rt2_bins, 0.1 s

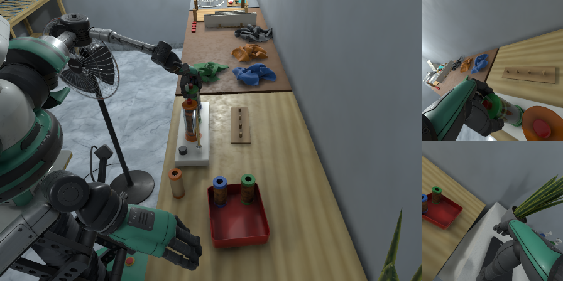R 421 -252 304, 0 0 -100, 100 0 0, 96, tips 15 -12 123, 21 106 124, 4 106 125, -13 107 122, -28 104 102. L 424 477 185, -2 1 -100, -71 -71 1, 51, tips 16 -15 125, 21 -80 125, 4 -81 125, -13 -73 122, -28 -76 109. Base. Camera 532 -521 806, -3 75 -66, 100 0 -4

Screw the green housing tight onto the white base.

0 128 128 128 128 128 128 0 128 128 128 128 128 128 128 128 128 128 128 128 128 128 128 127 128 128 128 128 92 160 128 126 128 128 129 128 128 128 128 128 128 128 128 128 128 128 128 128
